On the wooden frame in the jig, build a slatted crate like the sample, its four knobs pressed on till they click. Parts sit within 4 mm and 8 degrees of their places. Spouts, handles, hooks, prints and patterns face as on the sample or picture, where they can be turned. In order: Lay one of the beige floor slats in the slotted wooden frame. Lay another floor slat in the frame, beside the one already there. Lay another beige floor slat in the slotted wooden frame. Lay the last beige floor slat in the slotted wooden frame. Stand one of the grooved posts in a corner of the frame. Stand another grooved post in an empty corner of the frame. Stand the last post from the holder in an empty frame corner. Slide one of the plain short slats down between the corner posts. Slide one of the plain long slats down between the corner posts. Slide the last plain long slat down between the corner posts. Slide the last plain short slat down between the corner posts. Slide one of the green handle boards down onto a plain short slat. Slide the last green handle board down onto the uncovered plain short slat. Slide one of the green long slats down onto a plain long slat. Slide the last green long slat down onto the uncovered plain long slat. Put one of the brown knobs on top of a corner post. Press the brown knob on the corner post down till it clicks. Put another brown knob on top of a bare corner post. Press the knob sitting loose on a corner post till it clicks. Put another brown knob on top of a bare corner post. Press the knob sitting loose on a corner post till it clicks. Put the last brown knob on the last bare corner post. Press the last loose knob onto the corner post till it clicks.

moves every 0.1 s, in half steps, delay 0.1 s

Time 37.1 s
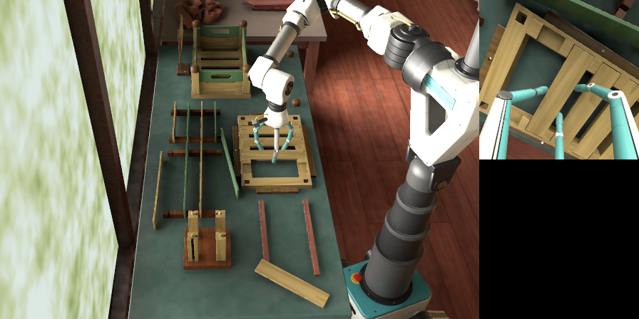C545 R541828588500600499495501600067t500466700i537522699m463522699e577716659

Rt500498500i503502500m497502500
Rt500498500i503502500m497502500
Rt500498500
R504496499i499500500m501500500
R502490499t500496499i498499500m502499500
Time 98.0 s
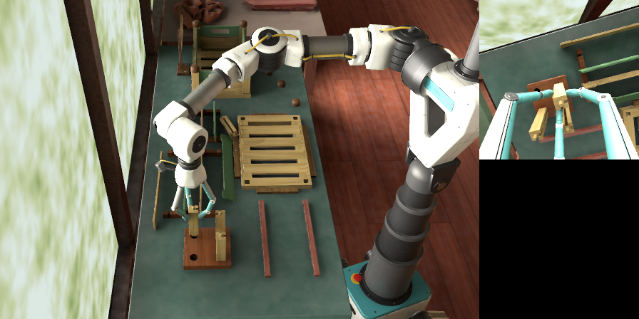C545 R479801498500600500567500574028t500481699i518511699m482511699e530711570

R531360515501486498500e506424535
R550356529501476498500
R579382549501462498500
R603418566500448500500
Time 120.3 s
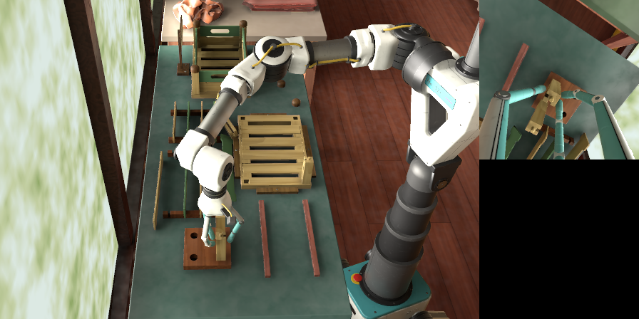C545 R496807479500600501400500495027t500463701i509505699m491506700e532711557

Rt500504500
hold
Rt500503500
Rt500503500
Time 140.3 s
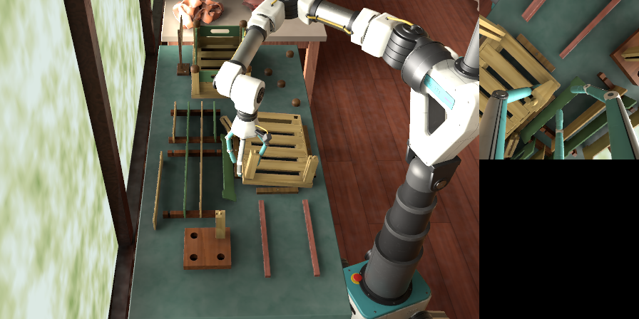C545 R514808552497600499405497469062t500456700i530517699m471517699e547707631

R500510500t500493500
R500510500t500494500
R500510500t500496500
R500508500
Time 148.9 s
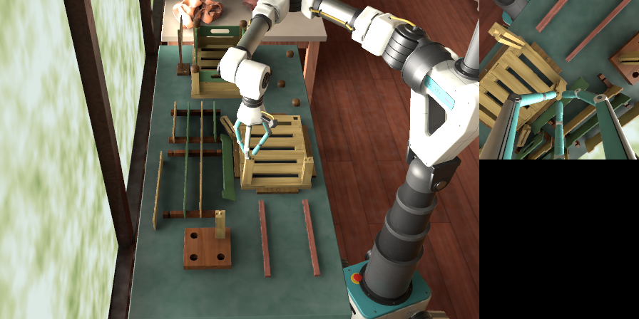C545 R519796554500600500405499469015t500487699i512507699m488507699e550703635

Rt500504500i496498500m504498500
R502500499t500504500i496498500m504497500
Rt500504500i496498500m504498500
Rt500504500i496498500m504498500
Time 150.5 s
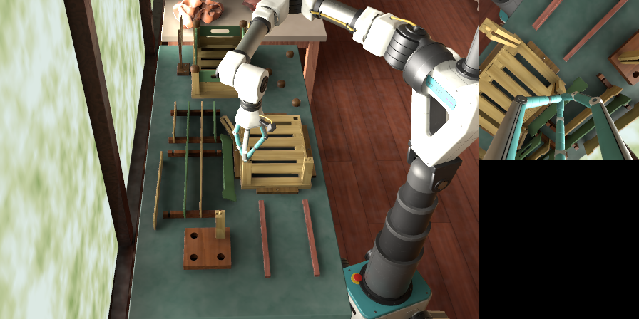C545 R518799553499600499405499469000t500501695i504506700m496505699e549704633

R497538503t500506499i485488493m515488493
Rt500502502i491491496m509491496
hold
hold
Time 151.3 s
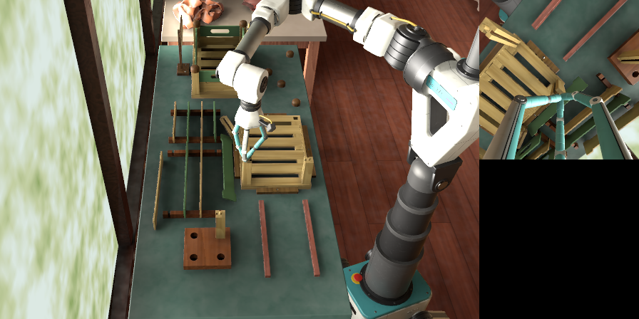C545 R517799553498600500405498469002t500495697i507505699m493505699e549704633

R506464500t500476503i516508501m484508501
R507454498500500500500t500489501e508482509
R505460497501500498500t500498500
R503474497
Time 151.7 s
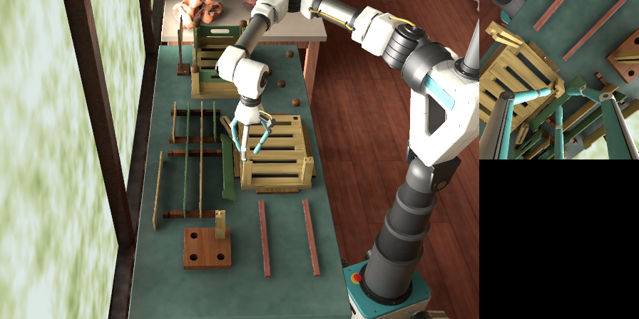C545 R517793553499600500405499469040t500472700i522513700m477513699e550701634

hold
hold
hold
Rt500488500i491495500m509495500
Rm508495501
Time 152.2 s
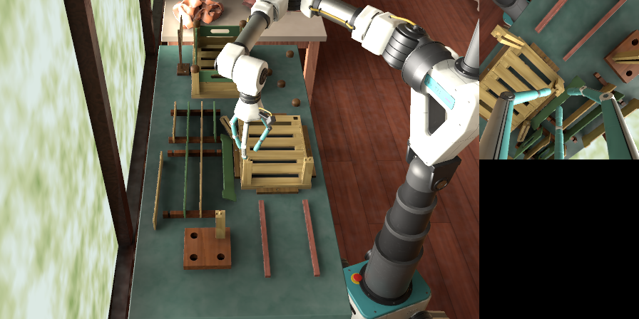C545 R517792553500600500405500469040t500473699i522513700m477513699e549701633

Rt500487500i491495500m509495500
Rt500492500i493496500m507496500
hold
hold
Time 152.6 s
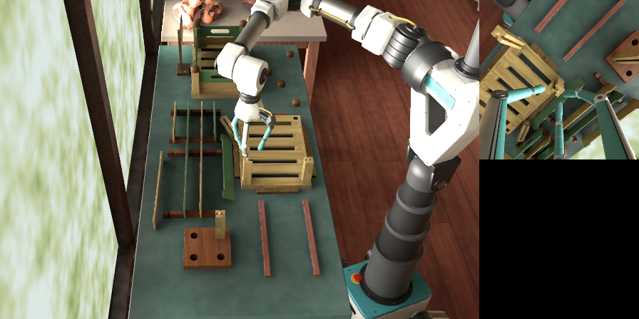C545 R517792553499600500405500469033t500457699i511506700m488506700e550701633

Rt500499500
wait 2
R502496494500508500500
R500496487500518500500
R496496478502536501500
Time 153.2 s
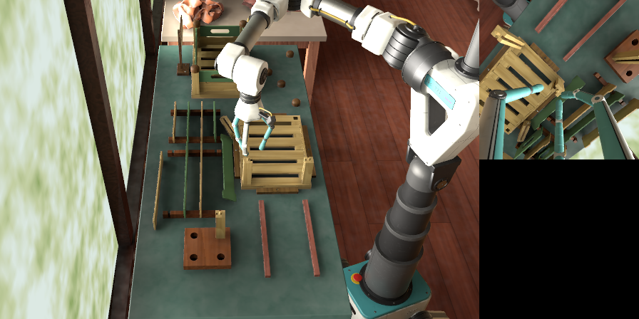C545 R517792553500600500404500471031t500456699i509505700m490505700e549701633

R495496469502552501500
R493496460500568500500
R490496455500578500500e479492467
R491496453500582500500e478488462
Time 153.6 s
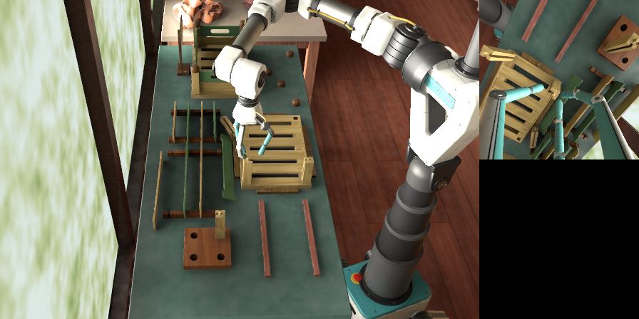C545 R516791548500600501400500501031t500456699i509505700m490505700e546700627

R489494453499584502500
R490494451499586502500
R490496451499586502500
R491496452500586500500
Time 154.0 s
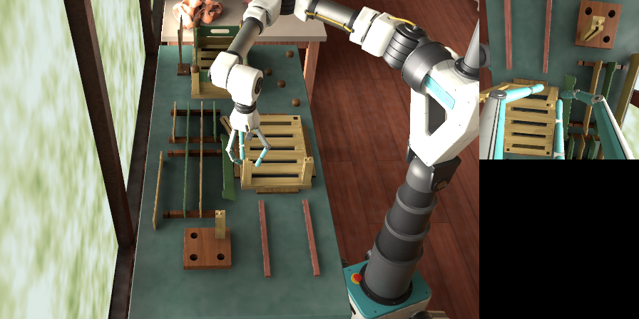C545 R514791540500600501412500548031t500456699i509505700m490505700e541698620

R491496452500586500500
R491494452500586500500e483492459
R491496453499586502500
R491496453499586502500
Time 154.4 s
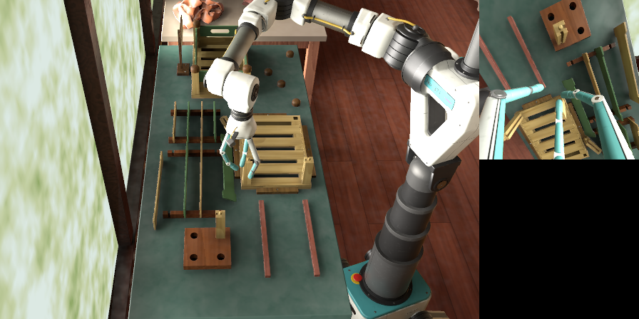C545 R512791532501600501446500584031t500456699i509505700m490505700e538697612

R490496451499586502500
R490496451499586502500
R490496451499586502500
R491496452499586502500e488494457
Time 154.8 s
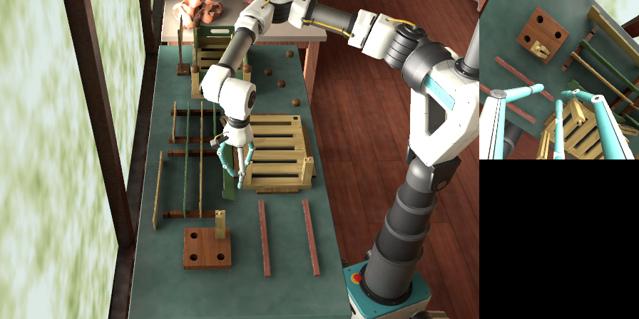C545 R510790525501600501487499599031t500456699i509505700m490505700e536696607

R491496452499586502500e489494459
R491496453500586500500e490494457
R491498452500586500500e490496455
R491500453500586500500e491496453
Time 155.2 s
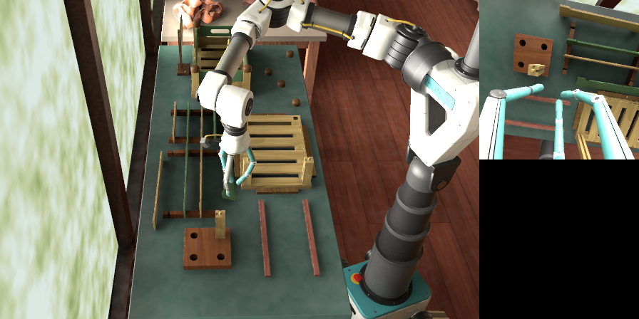C545 R508790516501600500541499591031t500456699i509505700m490505700e534695597

R491500452499586502500
R490500451499586502500
R490502451499584502500
R491506453500582500500
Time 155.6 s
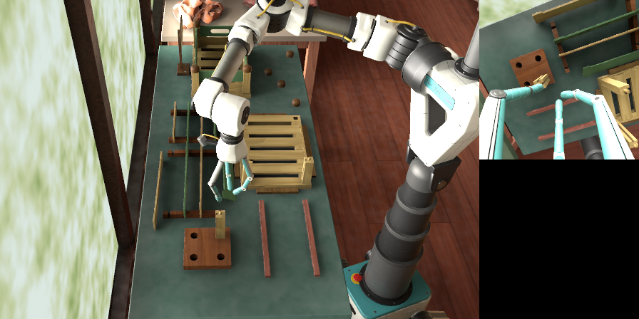C545 R506791508500600500580500560031t500456699i509505700m490505700e532694588

R492510456500578500500
R494512463500568500500
R495514469499556502500
R498516479499540502500
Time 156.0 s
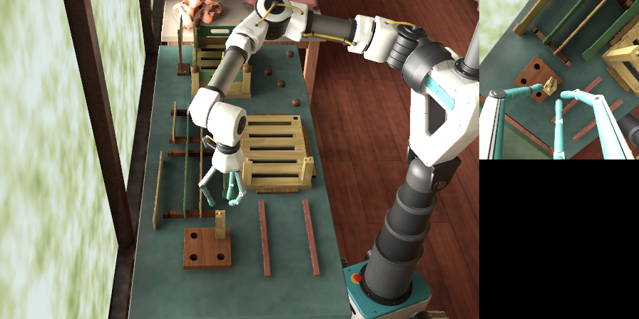C545 R504792502501600500597499525031t500456699i509505700m490505700e532695583

R498516485499526502500
R502512492500514500500
hold
R502500499
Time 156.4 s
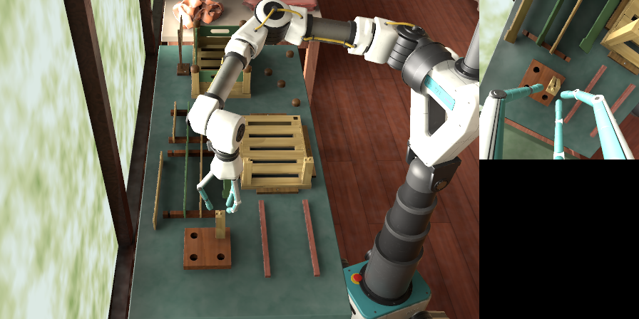C545 R503795499500600500600500506031t500456699i509505700m490505700e531696579

hold
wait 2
R504504501
R504512501
R504528501
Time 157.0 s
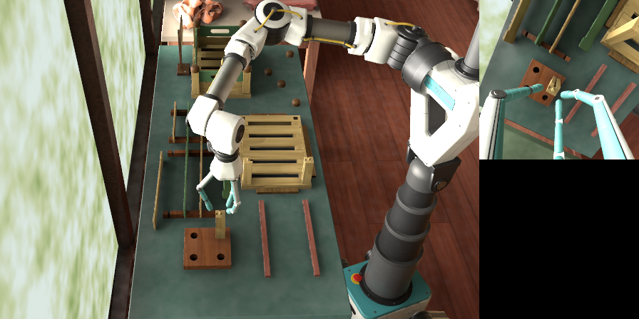C545 R503796499500600500600500505031t500456699i509505700m490505700e531697579

R502540499500502500500e497520495
R502546499e497518489
R501544498e497520489
R500534500e498518493
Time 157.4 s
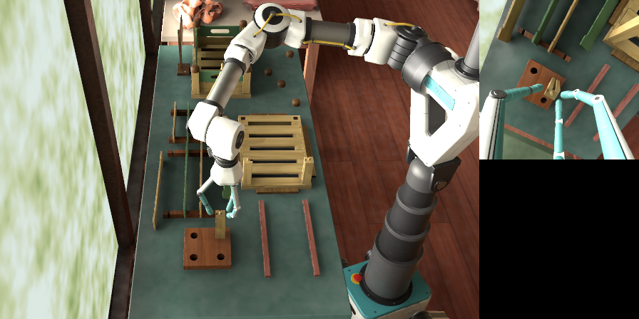C545 R503803499501600500600499504031t500456699i509505700m490505700e531699578

R498522499e497520495
R498510499e498516499
R499502498
hold
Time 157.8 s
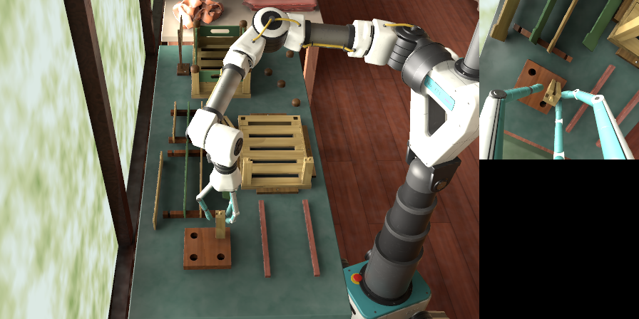C545 R502807499501600500600499504031t500456699i509505700m490505700e530701577

hold
hold
hold
Rt500507501
Rt500506501
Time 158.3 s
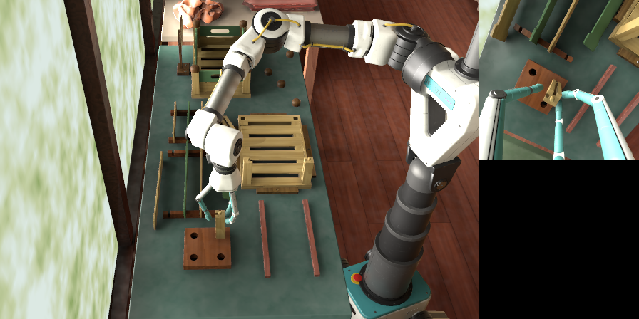C545 R502807499501600500600499504031t500456699i509505700m490505700e530702577

Rt500507501
Rt500507500
Rt500508500
Rt500508500
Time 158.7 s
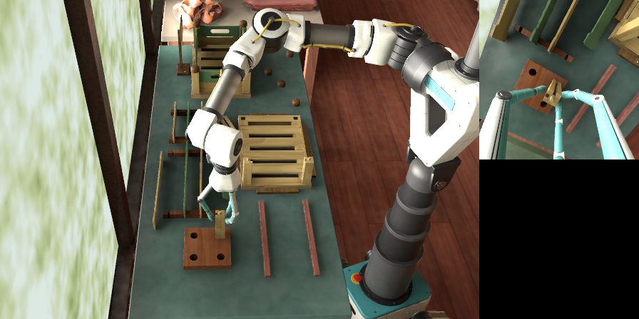C545 R502807499501600500600499504025t500466700i509505700m490505700e530702577

Rt500507500
Rt500508499
Rt500507499i501498499m501498499
Rm501497498
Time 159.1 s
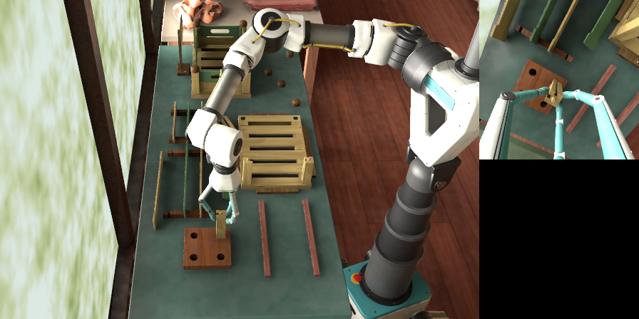C545 R502807499501600500600499504022t500471701i509507700m490507700e530702577

Ri501495498m501495498
Ri501494498m501493498
Ri500493499m500492499
hold
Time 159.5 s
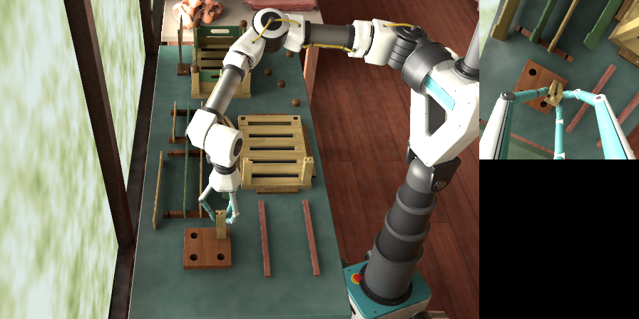C545 R502807499501600500600499504022t500470701i510505699m491505699e530702577

R502492499
R502480501
R502464501
R504446501
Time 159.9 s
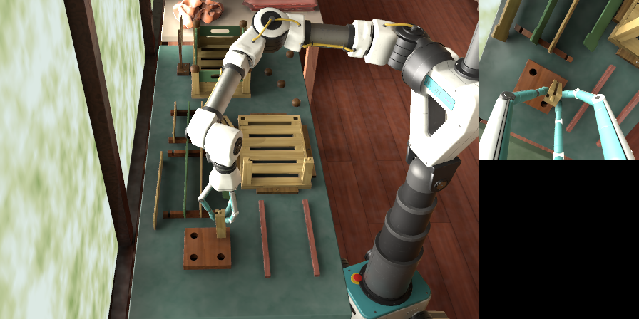C545 R502805499501600500600499504022t500470701i510504699m491504699e531701578

R507422506500498500500
R511394514500494500500
R519374535500488500500
R530366561500480500500
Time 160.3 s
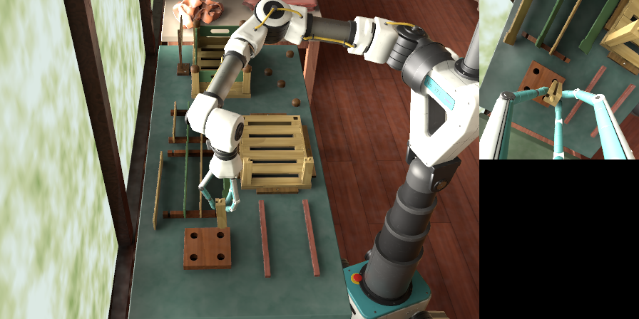C545 R503789501500600499600500507022t500470701i510504699m491504699e532693583

R542380590500472500500e529444607
R552402614501464498500e538454626
R559428630501458498500
R565452640501454498500
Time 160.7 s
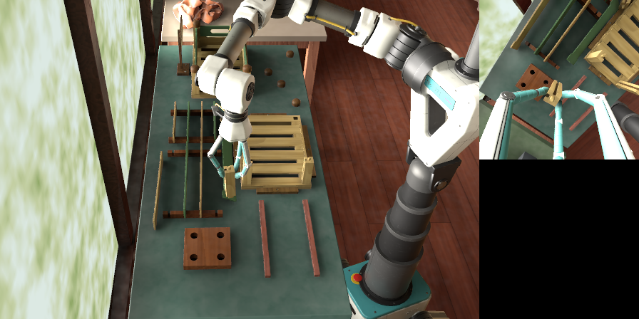C545 R510772518500600499597500526022t500470701i510504699m491504699e538684603

R567474645501452498500
R569490648502450499500
R569502648502450499500
R569510648502452499500
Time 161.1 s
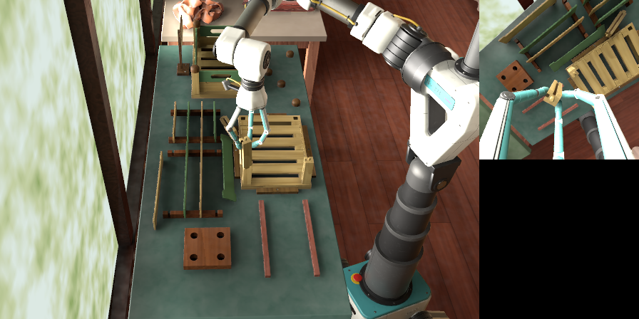C545 R521769543501600499586500552022t500470701i510504699m491504699e549688628

R569518646502452499500e599556638
R569524646502452499500
R568528643502452499500
R568532643502452499500
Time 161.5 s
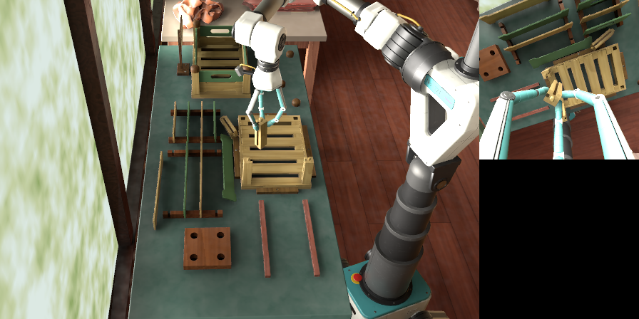C545 R531772565501600499570500571022t500470701i510504699m491504699e561695645

R567534645502452499500
R567536645502452499500
R566538643502452501500
R567542641500452500500
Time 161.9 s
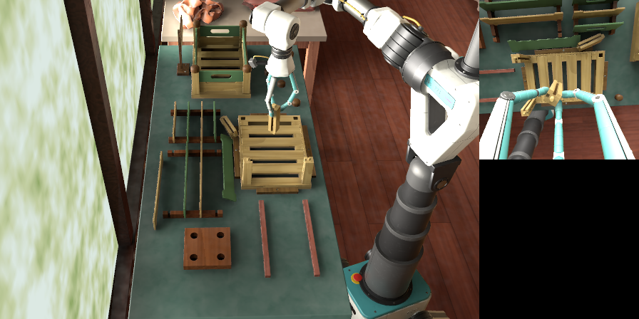C545 R543779593501600500545500589022t500470701i510504699m491504699e591717666

R567544641502452499500e683588538
R567546641502452499500e683556523
R565550638502454499500e678516513
R562554635502456501500e672498503
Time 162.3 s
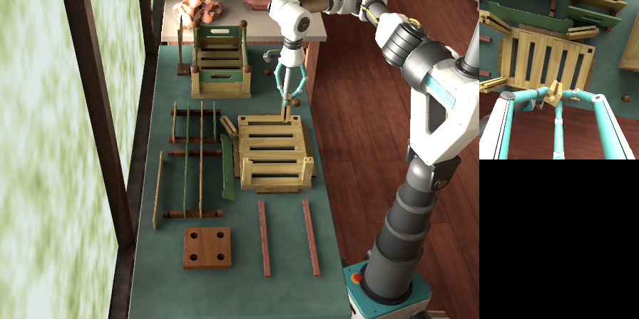C545 R553787617501600500519500598022t500470701i510504699m491504699e622728671

R556556621502460501500e646498493
R546556599502468501500e614506488
R532552568502476501500e575510487
R519546541502486501500
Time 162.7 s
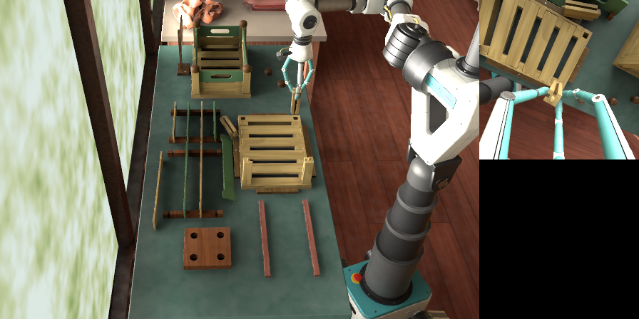C545 R561796634501600500501500600022t500470701i510504699m491504699e640728670

R509532519502492501500
R505518506
hold
hold
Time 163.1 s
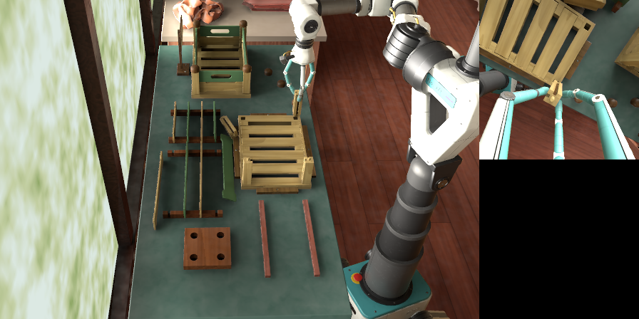C545 R563802638501600501496499600022t500470701i510504699m491504699e646729669

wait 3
R497496497
hold
hold
R499498498
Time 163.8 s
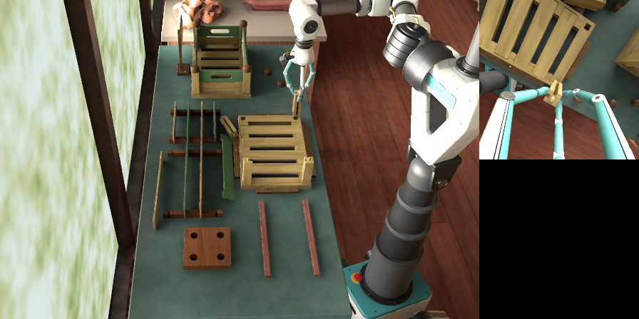C545 R563802638501600501496499600022t500470701i510504699m491504699e645729669

hold
hold
Rt500507500i499502501m500502501
Ri499503502m500503502
Ri498503502m500503502
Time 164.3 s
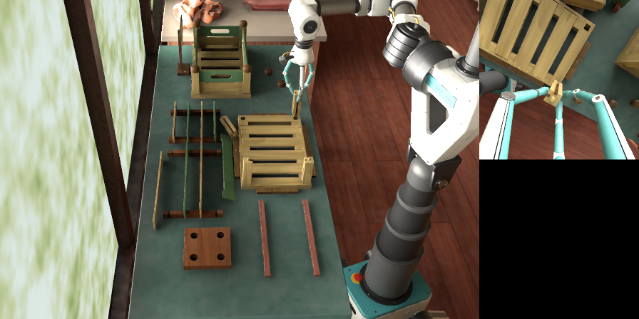C545 R562802638501600501496499600023t500472702i510508700m490508700e645729669

Ri498499500m501499500
Rt500505500i499495499m501495499
Ri501492498m501492498
hold
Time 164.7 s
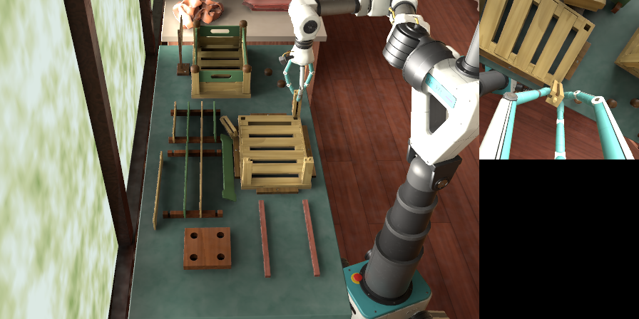C545 R562802638501600501496499600022t500472703i509508701m490507701e645729669

hold
Ri500499499m500499499
Ri500499499m500498499
Ri499498498m500497498
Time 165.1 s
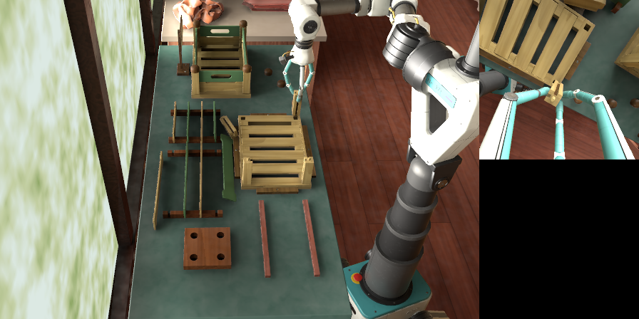C545 R562802638501600501496499600022t500472703i510507700m490507700e645729669

Ri499496498m500495498
Ri499494498m501494498
Rt500507499i500493500m501492499
R501498498498500499500
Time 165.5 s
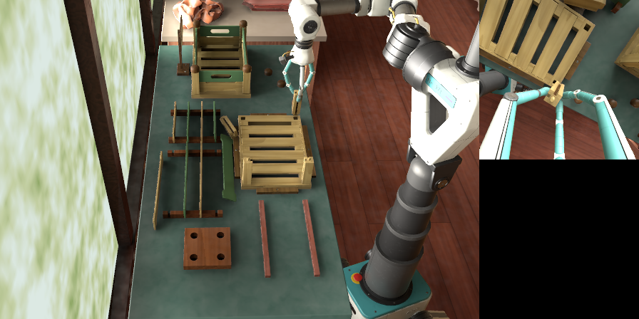C545 R562802638501600501496499600021t500471703i509506699m490506699e645729669

R501498498492500500500
R501500498487500500500
R501500498484500499500
R501500498485498500500
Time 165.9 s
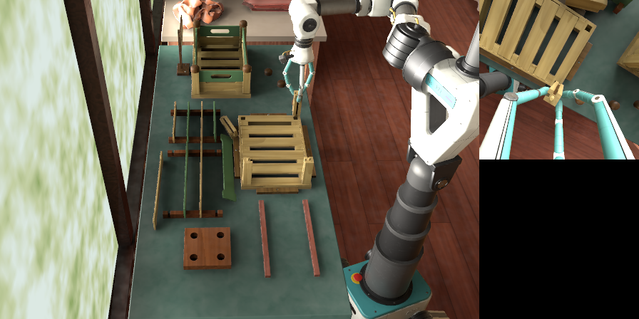C545 R562802637501600495496505600021t500471703i509505699m490505699e647729669

R501500498490498499500
R501500498494500500500
hold
R501498498498500499500
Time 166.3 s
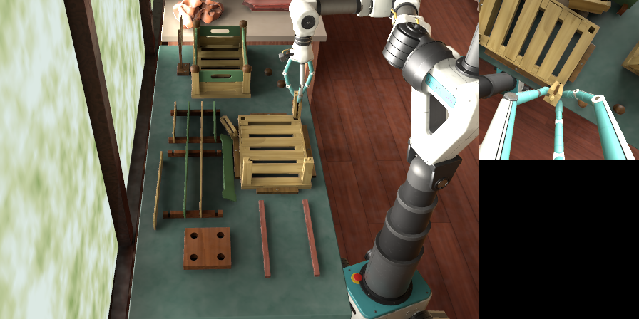C545 R562802637501600490496510599021t500471703i509505699m490505699e647730668

hold
hold
hold
R502498499499500502500
R502500499
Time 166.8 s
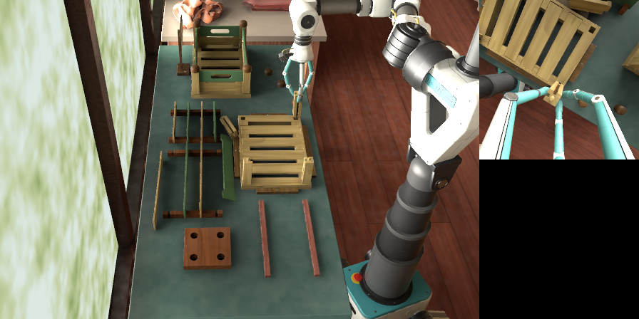C545 R563802637501599490495511599021t500471703i509505699m490505699e648730668

R502500501499502504500
R502500501
R502502501
R502502499499500502500e506514495
